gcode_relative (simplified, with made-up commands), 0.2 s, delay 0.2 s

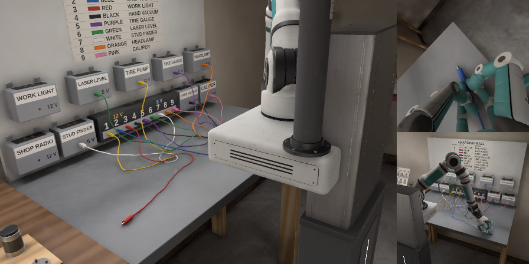R 272 -513 18, -7 -63 -77, 8 77 -63, 19, tips 0 28 100, 25 -8 108, 10 10 145, -8 7 142, -25 -8 109. Base. Camera -283 769 526, 60 -71 -36, -78 -63 -5

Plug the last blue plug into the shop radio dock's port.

G91 G1 X-0.3 Y-0.2 Z0.2 A0.0 B0.0 C0.0 S4.1
M100 (middle) -0.8 -1.3 -0.9
